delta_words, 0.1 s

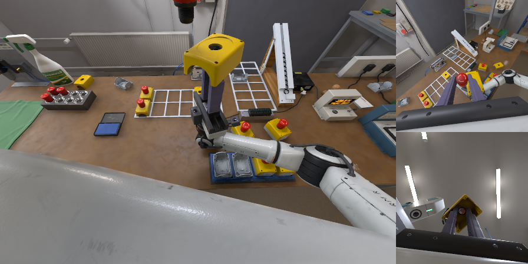R 28 118 227, 0 -100 1, -29 1 96, 25. L -19 22 235, 46 70 55, 77 0 -64, 35. Base. Head 13 57. Camera 544, 0 84 54, 100 0 0

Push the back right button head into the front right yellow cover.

R right 0 tipaway 0 close 10 L right 35 down 11 near 8 tipaway 0 close 10
